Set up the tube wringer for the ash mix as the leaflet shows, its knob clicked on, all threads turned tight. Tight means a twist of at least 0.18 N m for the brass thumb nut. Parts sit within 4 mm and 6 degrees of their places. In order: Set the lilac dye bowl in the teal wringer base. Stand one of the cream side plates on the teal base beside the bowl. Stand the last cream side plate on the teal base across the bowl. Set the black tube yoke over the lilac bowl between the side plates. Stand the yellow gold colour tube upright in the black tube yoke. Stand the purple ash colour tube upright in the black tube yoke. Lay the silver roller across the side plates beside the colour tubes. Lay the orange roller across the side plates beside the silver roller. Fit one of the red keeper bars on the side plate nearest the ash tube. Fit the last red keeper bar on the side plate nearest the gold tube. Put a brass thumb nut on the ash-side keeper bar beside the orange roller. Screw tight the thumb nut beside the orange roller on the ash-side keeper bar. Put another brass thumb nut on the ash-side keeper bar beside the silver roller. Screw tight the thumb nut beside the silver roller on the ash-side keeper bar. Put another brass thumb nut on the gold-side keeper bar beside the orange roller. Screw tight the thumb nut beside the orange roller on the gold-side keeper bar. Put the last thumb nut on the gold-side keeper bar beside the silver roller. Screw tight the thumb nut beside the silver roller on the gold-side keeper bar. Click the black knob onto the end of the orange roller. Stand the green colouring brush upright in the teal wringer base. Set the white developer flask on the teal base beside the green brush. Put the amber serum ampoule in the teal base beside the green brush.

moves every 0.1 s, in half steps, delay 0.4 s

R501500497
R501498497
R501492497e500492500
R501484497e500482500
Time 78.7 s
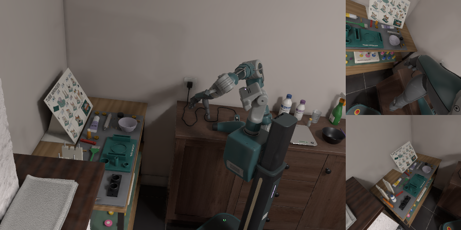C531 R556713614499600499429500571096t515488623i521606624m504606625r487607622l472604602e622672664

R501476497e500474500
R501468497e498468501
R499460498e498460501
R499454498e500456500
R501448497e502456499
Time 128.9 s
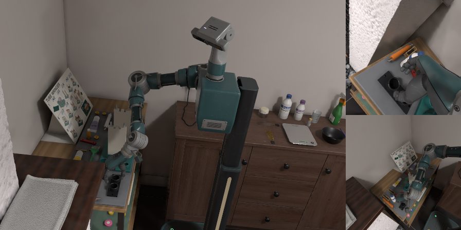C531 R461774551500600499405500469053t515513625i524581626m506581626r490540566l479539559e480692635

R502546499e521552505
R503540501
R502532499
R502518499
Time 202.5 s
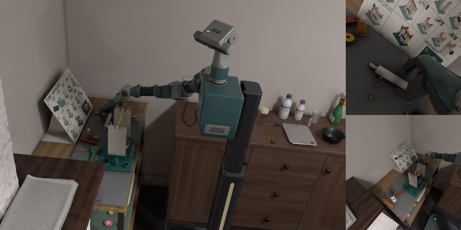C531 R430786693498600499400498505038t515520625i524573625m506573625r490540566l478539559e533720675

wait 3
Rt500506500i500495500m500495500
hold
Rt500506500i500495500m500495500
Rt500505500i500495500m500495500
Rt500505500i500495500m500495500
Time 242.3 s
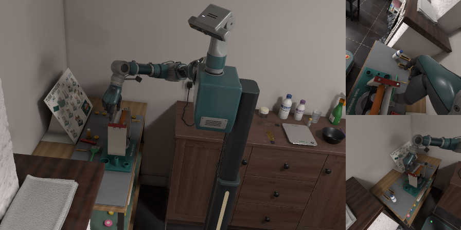C531 R452718606502599512466511406044t515507624i515590625m506544574r490541566l478539559e522688668

R473468496534566501500t501503499i501495499m500500499r500500499l501500499
R476476497535564503500t501500500i500498500m500499500r500500501l501500500e435462461
R479482497535564503500t500504500i500496500r500500501e440442470
R479486499534564505500t500503500i500497500m500500501e442430469
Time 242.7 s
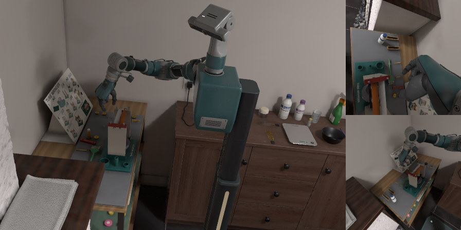C531 R445709606514594531430532436022t515522625i515574625m506544574r490541566l478539559e509685663

R478490500534564505500t500501500i500499500e443428462
R477494503534564505500t500505499i500495499m500500499r500500499l500500499e445418458
R478498505533564508500t499500500i500501500m500501500r500499500l500500501e451406455
R477500507532566511500t500504500i500497500m500500499r500500499l500499500e457404450
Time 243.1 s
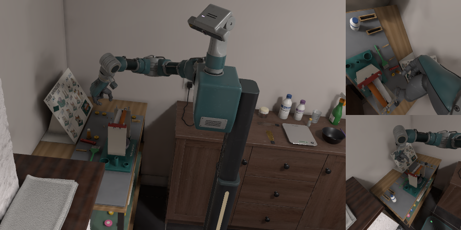C531 R441704606531585542410541484019t515523624i515571625m506543574r490540566l479539559e495677654

R476504510532566511500t500499501i500501501m500500501r500500501l500500501
R477508512530564512500t500502500i500499500r500501500
R476512514531564513500t500498500r500500501e467440421
R475514517530564516500t500499500e469458417
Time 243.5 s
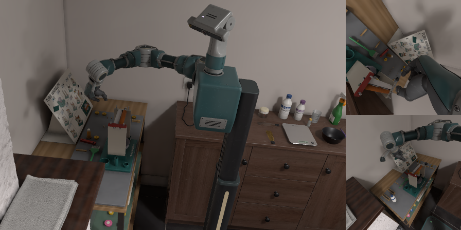C531 R436703607548576543413535536016t515525624i515569625m506544574r490540566l479539559e484660646

R475518522528564520500e474482421
R476530528523562524500r500500499e481512440
R474542538518560531500e486536462
R473560549512556541500
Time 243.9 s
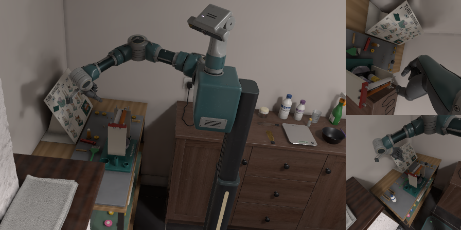C531 R431705610561572533439516578015t515526624i516569625m506543574r490540566l479539560e476645632

R474576560506550551500
R478586567501542555500
R480588566498534559500
R482582558497528555500e521528554
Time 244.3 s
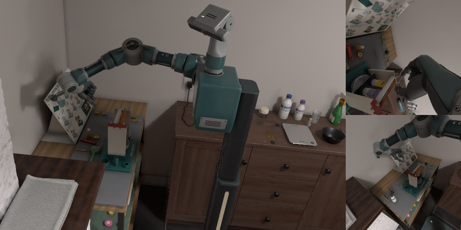C531 R425712616558580516479495598016t515525624i516569625m506543574r490540566l479539560e472645620

R485570550498524548500
R489556539497520539500
R492542529497514530500
R496526518498510519500
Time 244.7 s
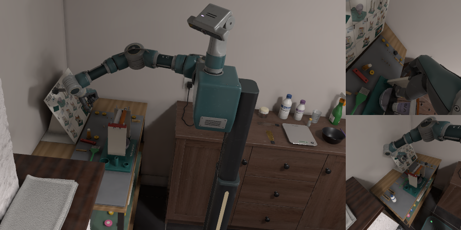C531 R418731630526597504512493599016t515525624i516569625m506543574r490540566l479539560e475654628

R499512507
hold
hold
hold
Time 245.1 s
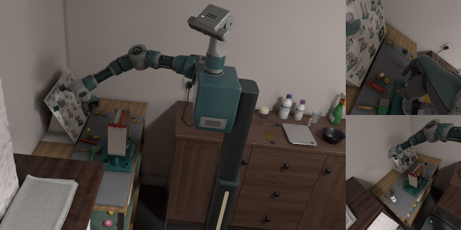C531 R414743638500600500526500597016t515525624i516569625m506543574r490540566l479539560e479659637

hold
hold
R504496498
hold
hold
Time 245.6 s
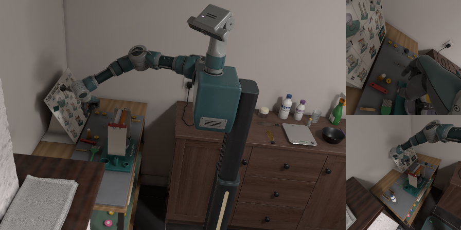C531 R414744638499600500527501596016t515525624i516569625m506543574r490540566l479539560e479660637

R504498498
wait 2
R504506498e503516501
R504518498e503528501
R504534498e499540498
R501544497e498548496
R501556497e499558494
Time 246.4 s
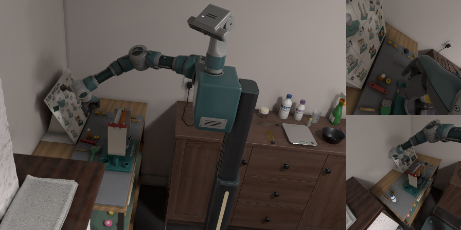C531 R414743638499600500527501596016t515525624i516569625m506543574r490540566l479539560e479659638

R502556499e499558494
R504548498e498552496
R503542496e499548498
R503544496e499548498
